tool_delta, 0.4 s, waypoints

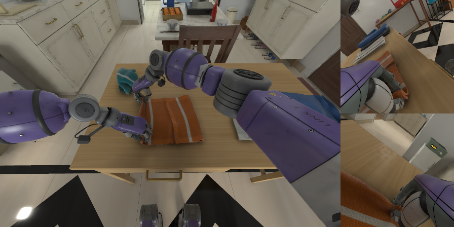R -127 440 395, 4 100 0, -100 4 -2, 0, tips 19 45 120, 23 60 125, 4 57 123, -13 57 122. L -112 440 193, 9 100 0, -100 9 -3, 1, tips 17 -43 121, 23 -59 124, 4 -58 123, -13 -57 121. Base. Head 0 54. Camera 1214, 0 81 58, 100 0 0

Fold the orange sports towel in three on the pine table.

R501499504502500500500t501527484i497476490m500490496r500498500 L501502504503500500499t504467481i497522491m501509497r500502500 B500500500
